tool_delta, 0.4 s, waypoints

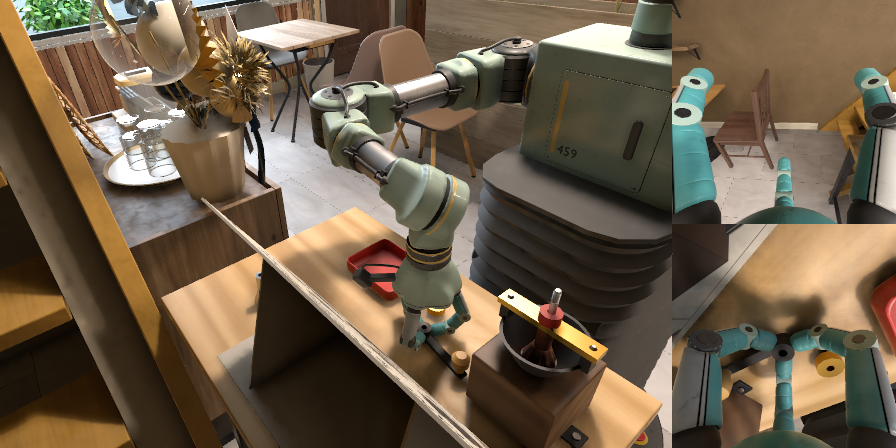R 99 536 469, 1 100 0, 55 0 83, 16, tips 0 -17 132, 14 8 132, -13 8 132. L 437 159 76, -74 7 -67, -63 -43 64, 142, tips 0 82 147, 71 -41 147, -71 -41 147. Base. Camera 540, -4 57 82, 100 7 0

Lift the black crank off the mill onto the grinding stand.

R500500500500500500511t500493500i506503500m494504500 L500500500 B500500500
